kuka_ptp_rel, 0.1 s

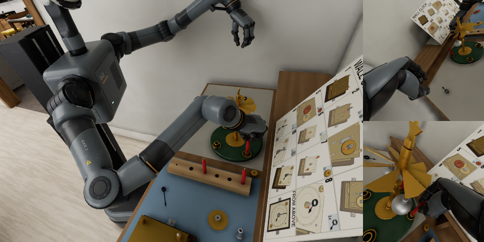R joints 32 58 -25 110 54 -67 33, 631 -230 119, 3 14 -99, 98 20 6, 1, tips 16 36 124, 24 58 125, 6 50 124, -14 43 57. L joints 70 52 -33 81 86 -82 -11, 682 181 284, 0 -1 -100, -65 76 -1, 15, tips 17 -31 123, 25 -63 124, 6 -63 124, -13 -41 67. Torso joints 562. Base. Camera 475 -691 629, -11 74 -66, 99 2 -14

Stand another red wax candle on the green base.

R: PTP_REL {A1 -0.13, A2 0.07, A3 0.07, A4 0.10, A5 0.01, A6 0.04, A7 0.00}
R: GRIP(0.0)
L: PTP_REL {A1 -0.01, A2 0.04, A3 0.02, A4 0.11, A5 0.00, A6 -0.01, A7 0.06}
L: GRIP(14.8)
